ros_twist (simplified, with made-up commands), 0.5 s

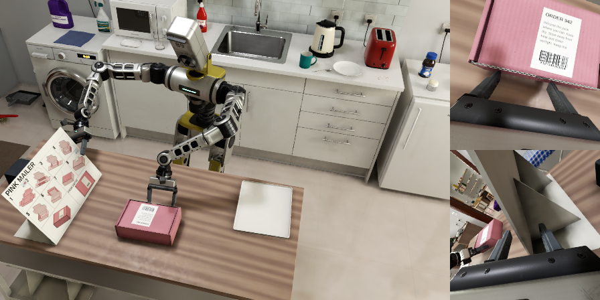R 603 -305 141, 79 46 -41, 23 -84 -50, 56. L 611 148 48, 50 15 -85, 29 -96 0, 96. Base. Camera 1534 887 1373, -68 -33 -65, -45 89 3

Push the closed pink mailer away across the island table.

right_twist: {linear: {x: 0.000, y: 0.000, z: 0.000}, angular: {x: 0.00, y: 0.00, z: 0.00}}
right_gripper: {position: 0.056}
left_twist: {linear: {x: 0.074, y: 0.030, z: 0.000}, angular: {x: 0.01, y: -0.05, z: 0.01}}
left_gripper: {position: 0.096}
cmd_vel: {linear: {x: 0.000, y: 0.000}, angular: {z: 0.000}}
